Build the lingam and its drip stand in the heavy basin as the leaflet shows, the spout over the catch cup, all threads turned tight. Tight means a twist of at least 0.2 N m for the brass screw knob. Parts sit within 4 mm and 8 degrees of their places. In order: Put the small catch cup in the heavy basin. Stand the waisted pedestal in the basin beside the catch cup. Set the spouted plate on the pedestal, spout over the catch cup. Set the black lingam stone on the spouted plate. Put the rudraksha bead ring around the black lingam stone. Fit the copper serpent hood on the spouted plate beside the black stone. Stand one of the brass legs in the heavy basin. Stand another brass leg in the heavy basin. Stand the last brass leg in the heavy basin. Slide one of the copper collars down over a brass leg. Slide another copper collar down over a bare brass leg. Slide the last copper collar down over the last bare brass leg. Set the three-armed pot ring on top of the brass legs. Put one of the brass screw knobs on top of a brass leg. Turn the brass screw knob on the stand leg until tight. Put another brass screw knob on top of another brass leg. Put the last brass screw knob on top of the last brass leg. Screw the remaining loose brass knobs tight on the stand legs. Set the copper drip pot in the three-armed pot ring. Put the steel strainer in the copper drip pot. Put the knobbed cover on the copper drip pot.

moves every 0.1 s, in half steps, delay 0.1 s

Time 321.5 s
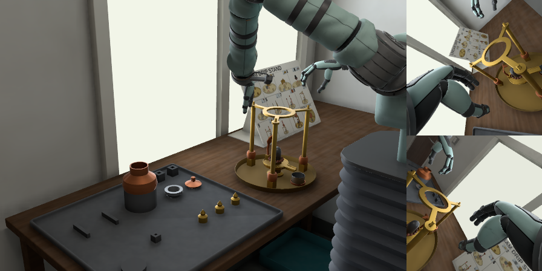C521 R592601630459591503410459516043t512511605i520568606m506567605e700577648 L532605585496600508482507402042t512488605i520433606m506433605e530511508

R517512527498490511500 L482504476496466498500
R516512525498488511500 L482504476499464498500
R517512523497488514500 L484506475499464498500
R518512521497490514500 L484508472498466497500
R518514521498490511500 L486512474498466497500
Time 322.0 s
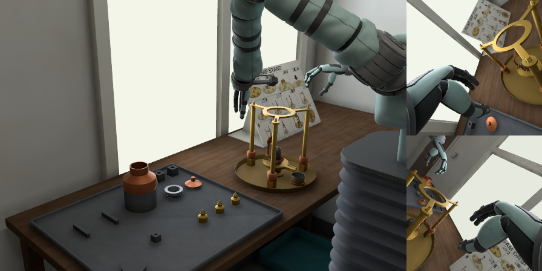C521 R597605637449586496414449508044t512511605i520568606m506567605e711572644 L528607578497600504516505401042t512488605i520433606m506433605e530510504

R516514521498488511500 L486516474496464498500e489516486
R514512522498488511500 L484520472496464498500e483528480
R514510522498490511500 L484526472499466498500e478538476
R514508522498490511500 L487536468499466498500e473550477
R514508517498490511500 L489550464499466498500e471564476
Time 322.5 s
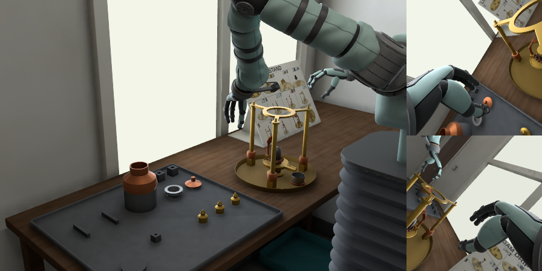C521 R601609644440580489420440500044t512511605i520568606m506567605e712559646 L523614571499600501548502412042t512488605i520433606m506433605e526516499

R514508515498492508500 L496570467499472498500e467586478
R513508513497492507500 L501588468499478498500e470602486
R510506512497492507500e497500502 L504596469500484500500e478592500
R508506512500494507500e490504504 L506598472501490502500e484584512
R508506509499494506500 L509590477503492501500
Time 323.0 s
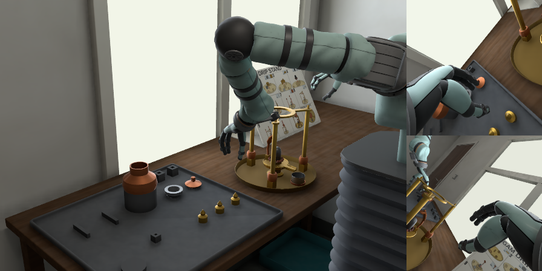C521 R604611648436574482425434495044t512511605i520568606m506567605e709556647 L523637562500600499566500425042t512488605i520433606m506433605e518539495

R507506507499496506500 L509580477502492499500
R506502506500496504500 L507564481500494500500
R505500504 L506552484500496500500e501544513
R505500504499498503500 L504536488501496502500
L503522493
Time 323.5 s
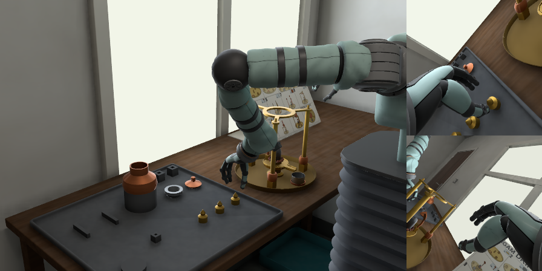C521 R605613651433572480428431493044t512511605i520568606m506567605e708557648 L524656558500600500571500430042t512488605i520433606m506433605e517556497

R502498499 L502510496500498500500
hold
L501498497
hold
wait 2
L502510499
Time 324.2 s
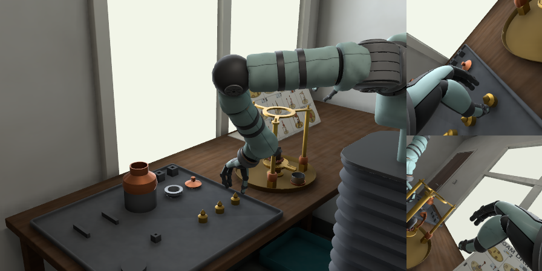C521 R605613651433571479429430493044t512511605i520568606m506567605e708557648 L524659557500600500572500430042t512488605i520433606m506433605e517559497

L502524499
L499530498
L501532497t500497500i500503500m500503500
L501528497t500495500i500506500m500505500
L501520497t500494500i500506500m500505500
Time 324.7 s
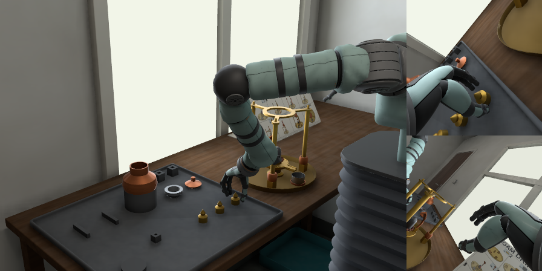C521 R605613651433571479429430493044t512511605i520568606m506567605e708557648 L524666557500600500572500430039t512487605i520435606m506435605e518565499

L502510499t500495500i500507500m500505500
Lt500495500i500507500m500505500
Lt500495500i500507500m500505500
Lt500495500i500507500m500505500
Lt500500499i500507500m500505500
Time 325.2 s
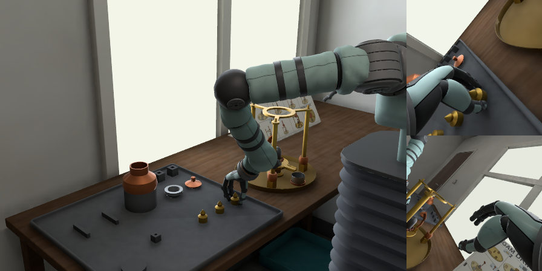C521 R605613651433571479429430493044t512511605i520568606m506567605e708557648 L525669557500600500572500430023t513480605i520445606m506443605e518568499

Li499502499m500505500
Lt501495499i499504498m500501499
Lt501487498i499505498m500502499
Lt502482496i499507498m500503498
Li499508498m499505498
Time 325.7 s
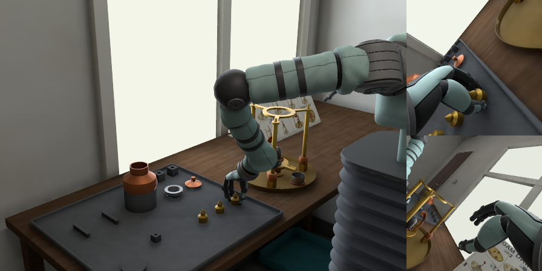C521 R605613651433571479429430493044t512511605i520568606m506567605e708557648 L524669557500600500572500430020t512479605i520448606m506445605e518568499

Lm499506497
Li498509497
hold
Lm500506498
L501488497e498490504
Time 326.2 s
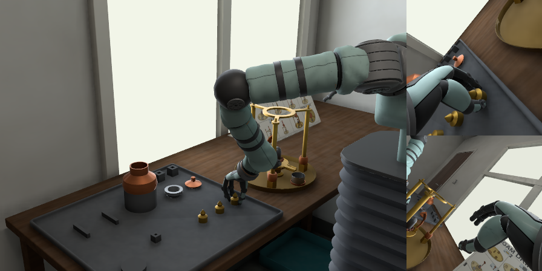C521 R605613651433571479429430493044t512511605i520568606m506567605e708557648 L524669557500600500572500430019t512478604i520448606m505446605e518568499

L501474497e497478502
L500456500e495466496
L500434504e495450492
L499418510500498500500e495438492
L496404519e498428497
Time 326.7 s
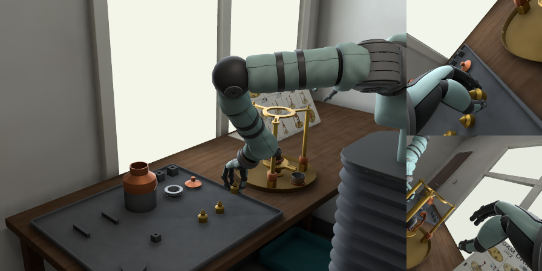C521 R605613651433571479429430493044t512511605i520568606m506567605e708557648 L524657558500600500572500431019t512478604i520448606m505446605e517560498

L493400526500496500500e502424503
L492398531500494500500
L492396531
L492396531499496498500
L491398534499494498500e516428506
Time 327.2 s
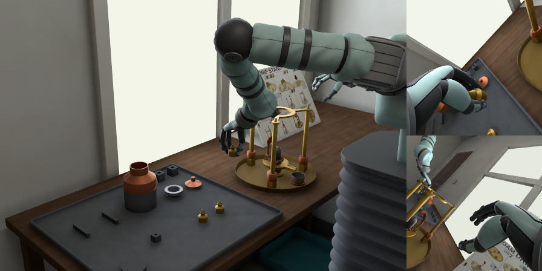C521 R605613651433571479429430493044t512511605i520568606m506567605e708557648 L522630566500600500575500433019t512478604i520448606m505446605e518540497

L493398538500494500500e519430511
L500404548500494500500e522438527
L508416561500494500500e523448547
L520438575498494501500
L532462587498494501500
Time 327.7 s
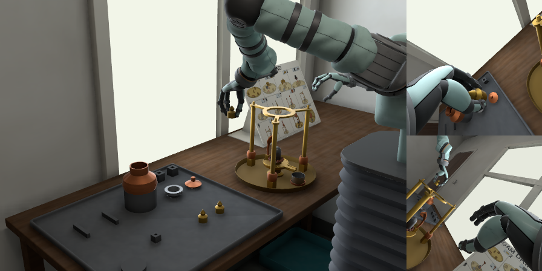C521 R605613651433571479429430493044t512511605i520568606m506567605e708557648 L522606580501600500578500438019t512478604i520448606m505446605e523522502

L540480593501496502500
L544494595501496502500
L545502592503494501500
L544502588
L540502581502496499500e544514581
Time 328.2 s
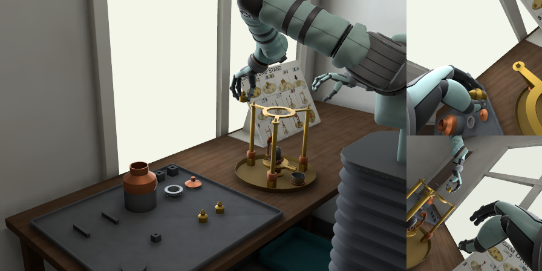C521 R605613651433571479429430493044t512511605i520568606m506567605e708557648 L533603606500600500581500442019t512478604i520448606m505446605e531521528

L535504570e542518570
L529508557501498502500
L522516545
L514518534
L508514521503500501500
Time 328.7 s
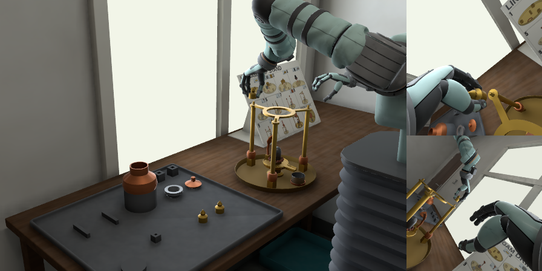C521 R606613651433571479429430493044t512511605i520568606m506567605e708557648 L542606624500600499583499444019t512478604i520448606m505446605e542526546

L505508508
L503502501
hold
hold
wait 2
L497496495
